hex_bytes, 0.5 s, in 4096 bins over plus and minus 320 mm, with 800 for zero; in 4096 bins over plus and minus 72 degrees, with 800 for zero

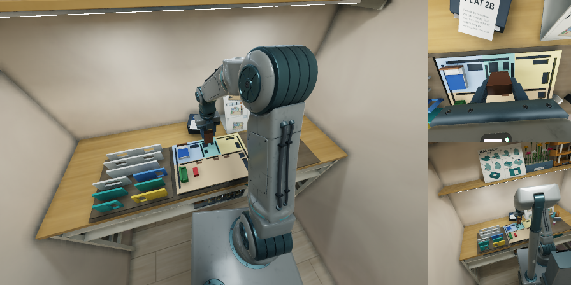R -29 523 503, 0 100 0, 96 0 29, 48. Base. Camera 645, 0 76 65, 100 0 0

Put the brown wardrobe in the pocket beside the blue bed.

86565E88B80380181AA4E800800800
